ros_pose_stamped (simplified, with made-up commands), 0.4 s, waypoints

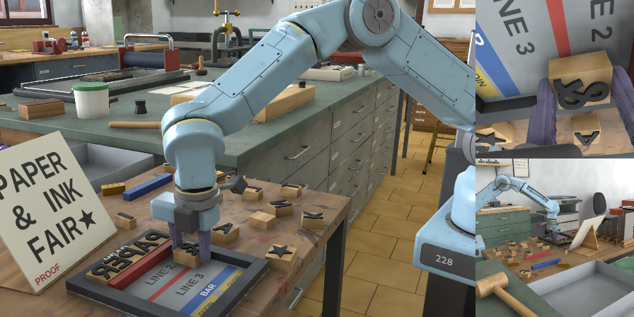R 577 -316 29, -8 -1 -100, 19 -98 0, 41. Base. Camera 1044 132 388, -74 -60 -30, -63 78 0
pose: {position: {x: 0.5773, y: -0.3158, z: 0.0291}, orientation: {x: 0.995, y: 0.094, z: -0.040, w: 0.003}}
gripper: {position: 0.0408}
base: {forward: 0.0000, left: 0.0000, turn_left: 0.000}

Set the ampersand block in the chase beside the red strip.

pose: {position: {x: 0.5743, y: -0.3168, z: 0.0267}, orientation: {x: 0.995, y: 0.089, z: -0.040, w: 0.003}}
gripper: {position: 0.0563}
base: {forward: -0.0001, left: 0.0000, turn_left: 0.000}
